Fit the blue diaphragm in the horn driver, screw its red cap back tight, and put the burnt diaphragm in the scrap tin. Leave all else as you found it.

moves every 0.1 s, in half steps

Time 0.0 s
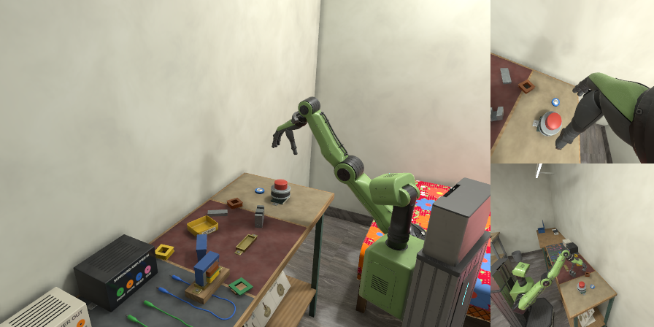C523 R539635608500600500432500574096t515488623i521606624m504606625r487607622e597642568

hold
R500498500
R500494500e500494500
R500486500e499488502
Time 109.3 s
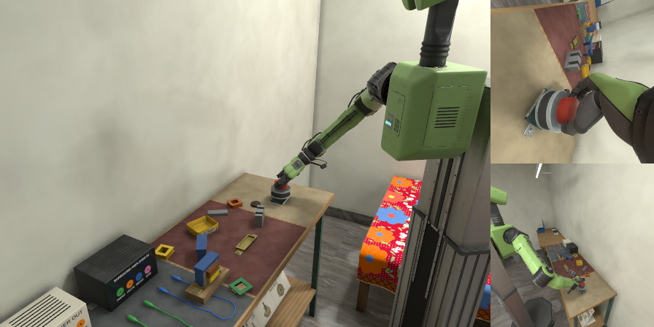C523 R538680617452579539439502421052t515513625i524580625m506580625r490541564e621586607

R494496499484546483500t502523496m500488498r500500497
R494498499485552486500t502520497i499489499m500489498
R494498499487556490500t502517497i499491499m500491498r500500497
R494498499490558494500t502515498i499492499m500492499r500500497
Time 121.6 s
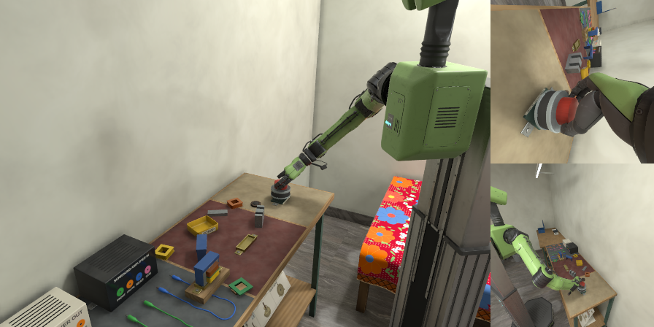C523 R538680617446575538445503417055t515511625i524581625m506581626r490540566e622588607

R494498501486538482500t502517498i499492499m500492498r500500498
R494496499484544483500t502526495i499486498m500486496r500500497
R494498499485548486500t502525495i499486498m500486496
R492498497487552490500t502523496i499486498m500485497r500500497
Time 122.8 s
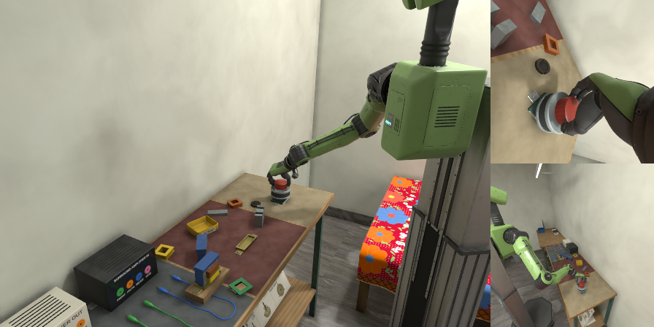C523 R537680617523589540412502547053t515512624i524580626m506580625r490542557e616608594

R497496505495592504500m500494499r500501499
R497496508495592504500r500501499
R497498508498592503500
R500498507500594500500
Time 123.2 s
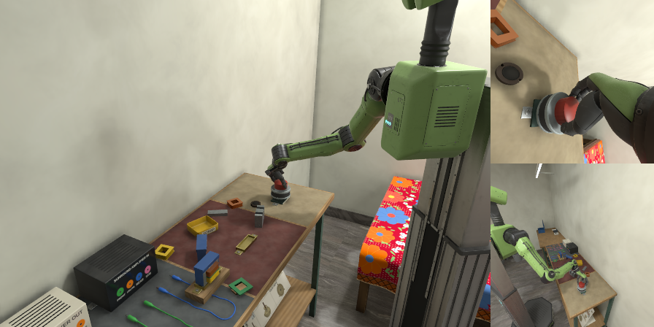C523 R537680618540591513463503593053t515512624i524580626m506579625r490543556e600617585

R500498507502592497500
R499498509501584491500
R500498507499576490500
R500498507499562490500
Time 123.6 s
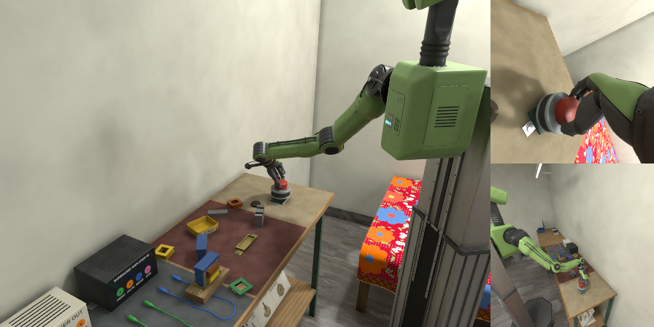C523 R537680618544589486526503597053t515512624i524580625m506579625r490543556e578615578

R501498506498548492500t501512499
R501498503498526496500
hold
hold
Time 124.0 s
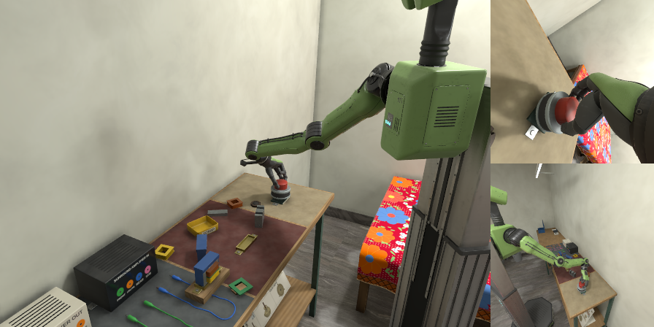C523 R537680618543587475547503588053t515512624i524580625m506579626r490543556e567610576

Rt501509499i499495499m500495499
R499498502502498501500t500503500i500498500m500498500
R500498500502490501500t500499500i500501500m500501500
R498498499501478503500t500498500i500502500m500502500
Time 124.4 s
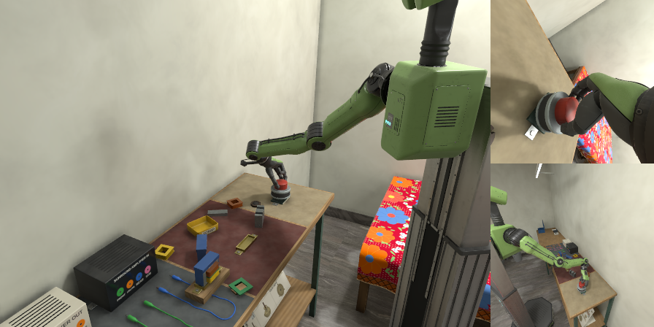C523 R537680618543587477544502590055t515511624i524581625m506580626r490543556e569612577

R499498497501460506500t500497500i500503500m500504500
R500498496502444508500t500496500i500504500m500504500
R501500494501430510500t500496500i500504500m500505500r500498504
R501500491499420509500r500499505
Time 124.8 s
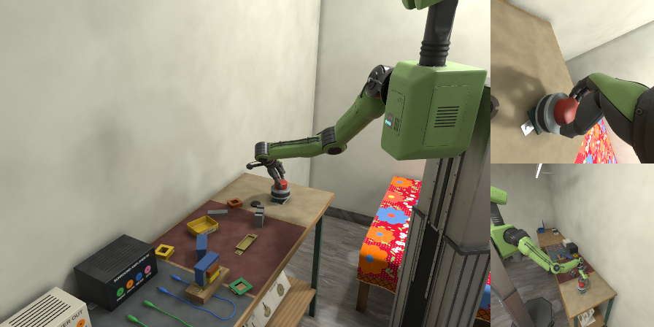C523 R537680618544590496505503600063t515507624i524585625m506585626r490543556e586617580

R501500491500414504500t500499500r500499505
R499500490500410500500r500499506
R499502490502410497500t500501500r500499505
R501502491503412495500r500499504
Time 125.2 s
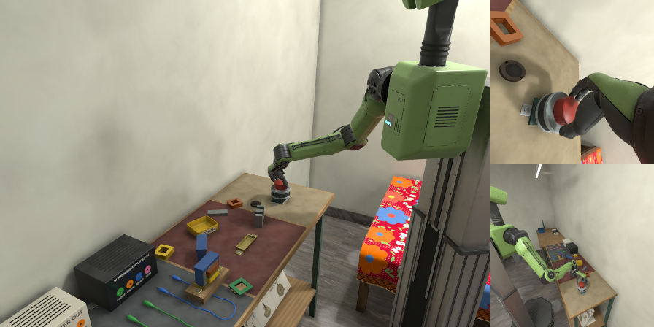C523 R537680617537590524441503581065t515506624i524586625m506587626r490541564e606615588

R503502492505412496500
R504502493507412497500
R506502494506412499500r500500501
R508502495503412499500
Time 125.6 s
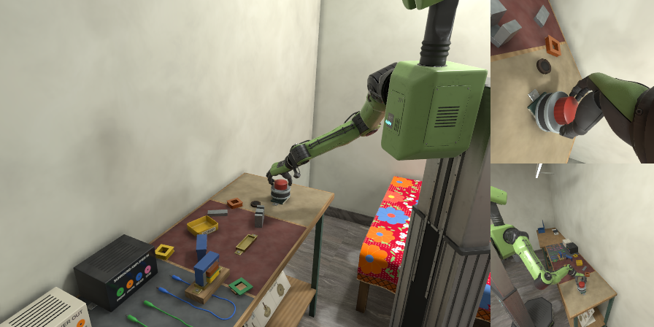C523 R537679617515587546404503526065t515507624i524586625m506587626r490540566e619602598

R508502498497418501500
R506502501496428500500
R503502502497442501500
R502500501497454501500
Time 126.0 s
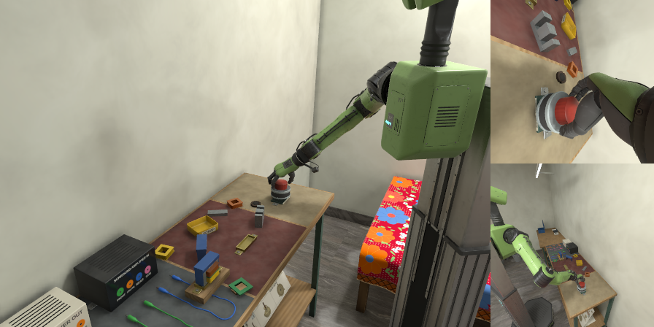C523 R538680617489588546404503472065t515507624i524586625m506587626r490540566e620588607

R503498499500474500500
hold
R500500500
hold
Rt500504500i500496500m500496500
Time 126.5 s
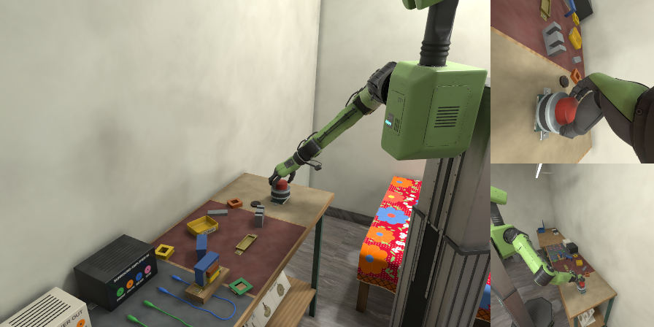C523 R538680617484588545408503461065t515507624i524586625m506587626r490540566e620585608

Rt500512500i500489500m500489500
Rt500508500i499496500m500496499r500500499
R498500499500502500500t500501500m500498500r500499500
R500500500t500510499i499495499m500495498r500500499
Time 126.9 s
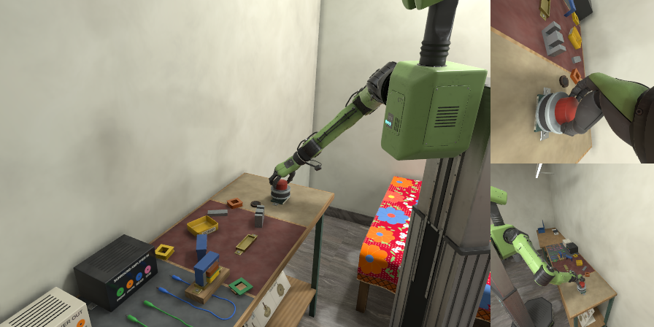C523 R538680617484588545408503461055t515512625i524582625m506582625r490540566e620586608

Rt501522497i499488499m500488498r500500497
R500500500498504499500t502532493i499483498m500484496
R498498499498512499500r500500497
R498498499500522500500t503532492i498482497m500483496r500500497
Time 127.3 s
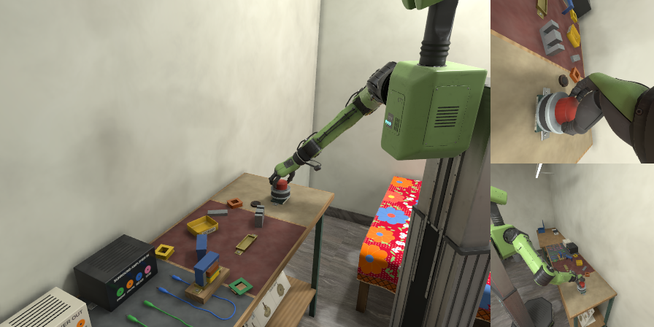C523 R538680617486588545406503465052t515514624i524580625m506580625r490540563e620586607

R497498498500538500500
R497498498502554501500t503530493i498483497m500484496r500500497
R494498499504566500500t502528494i498484498m500485496r500501497
R493498500503570499500t502526495i498485498m500486497
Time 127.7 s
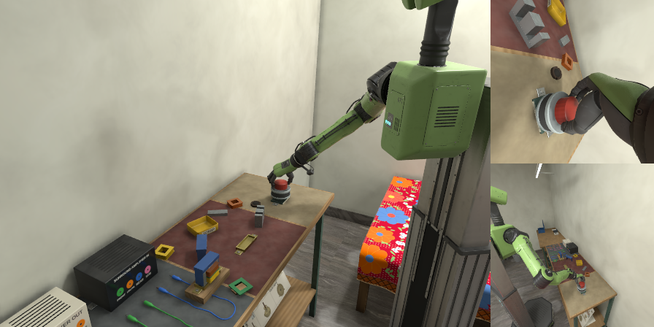C523 R538680617504588548400503503051t515514624i524580625m506580625r490541559e621595603

R494498501500564500500t501524495i498486498m500487497r500501498
R496498502500554500500t502523496i498487498r500501498
R498498503498542499500t503522496m500488497
R499498502497536501500t504521497i498488499r500501499
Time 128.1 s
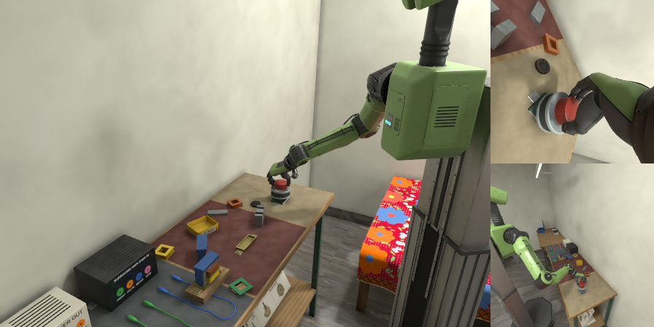C523 R537680617522588542410503543052t514513624i524580625m507580625r490542557e617607595

R499498502499534502500m499489498r500501499
R499498502499532502500t502522496
R499498502499532502500t503524495i498487498m499488497
R499498502499534502500
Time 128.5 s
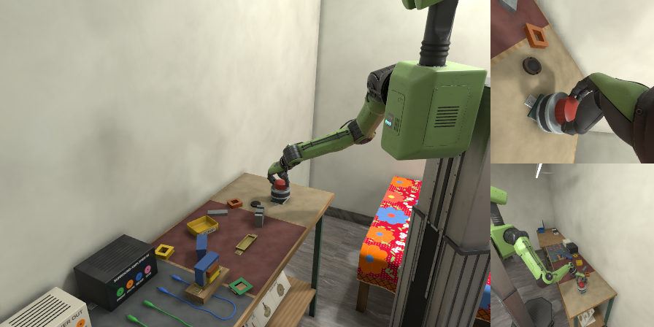C523 R537680617530589533423503564052t515513624i524580625m506580625r490543556e612611591

R499498502499534502500t503526495i498486498m500487497
R499498502499532502500i498485498
R501498503499532502500
R501498503499534502500i498486498
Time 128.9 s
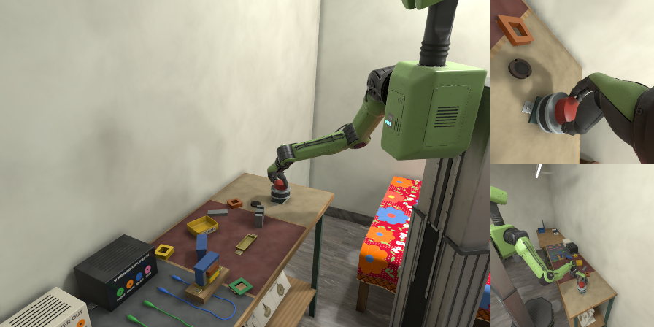C523 R537680617536590524441503580051t514513624i524580625m506579625r490543556e606615588

R499498502499534502500t505526495
R499498502499534502500
R499498502500532500500t506524496i498487499m500489498
R499498502500530500500t507524496
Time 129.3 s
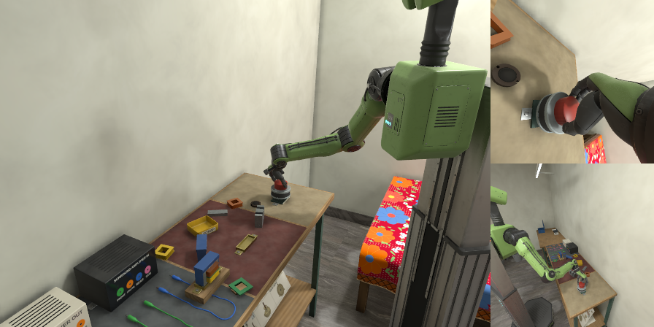C523 R537680618539591514462502592051t512513624i524580625m506579625r490543556e600617585

R498498499500520500500t508523496i498488499
R498498499m499490498
Rt509522497
Rt509522497i498489499
Rt507517498i498492499m499493499
Rt502506500i499497500m500497500
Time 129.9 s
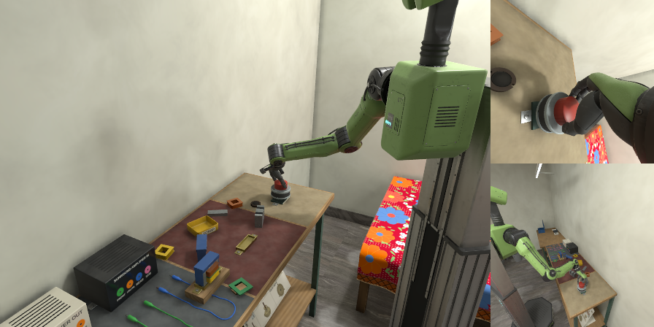C523 R537680618540591511469502595052t512513624i524580626m506579625r490543556e598617584

Rt500499500i500501500m500501500
Rt500498500i500502500m500502500
Rt500497500i500503500m500503500
Rt500497500i500504500m500504500
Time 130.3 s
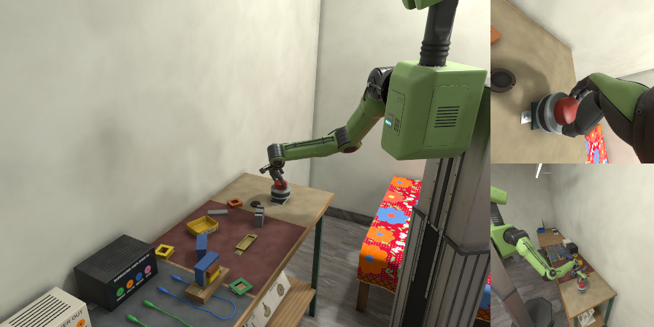C523 R537680617540591511470502595058t512510624i524583626m506582626r490543556e598617584

Rt502492500i500509500m500509500r500498504
Rt502494500i499506500m500507500r500499505
Rt503496500r500500506
Rt502500500r500499506
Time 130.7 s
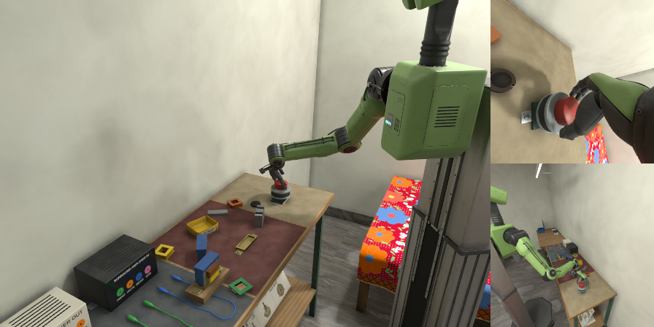C523 R537680617540591510470502595071t514504624i524589626m506590626r490542561e598617584

hold
Rr500498504
R498494499
R497474498504494498500r500500501
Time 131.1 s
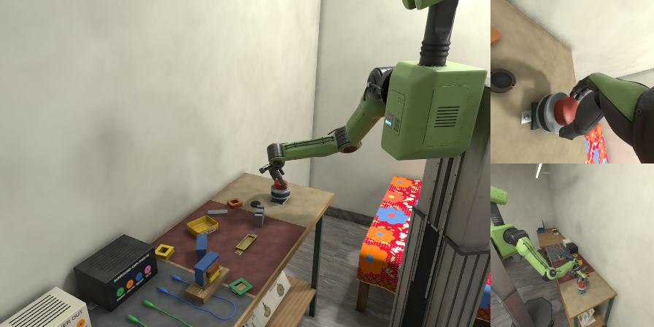C523 R537679617540591511469502595070t515504624i524589626m506590626r490540566e598617584

R493456496505486496500
R478460486501466494500
R461472476497448493500
R453486473496440495500
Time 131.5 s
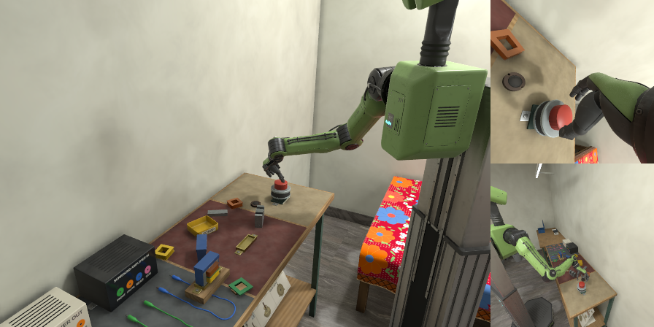C523 R531671614539589523443504582070t515504624i524589626m506590626r490540566e600615587

R453498473498440496500
R459508475499440497500
R463516477501442498500
R466522479503442499500
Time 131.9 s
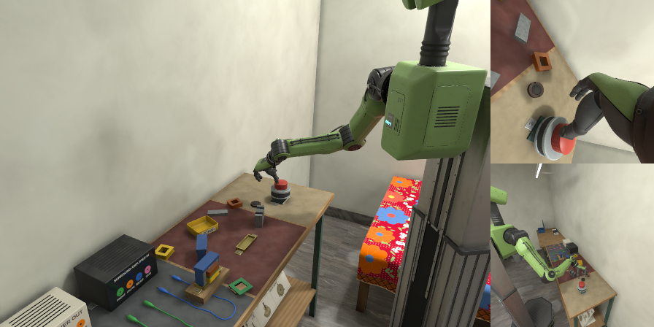C523 R521673610527588539413505549070t515504624i524589626m506590626r490540566e602616586

R469526478506442501500
R472534480506442501500
R474538481508444503500
R477542484510446504500
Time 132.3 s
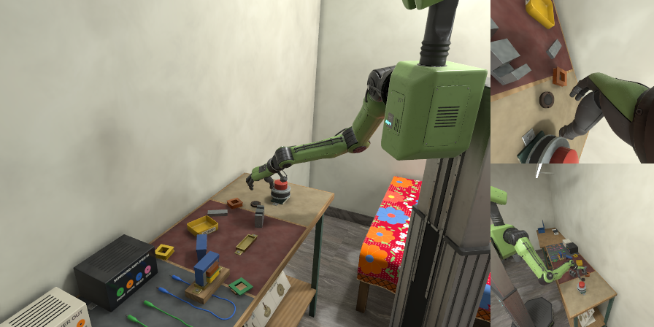C523 R514680606506586551400503508070t515504624i524589626m506590626r490540566e606617585

R479542485510448506500
R479542485512456507500
R481536488510464506500
R488522493507480504500
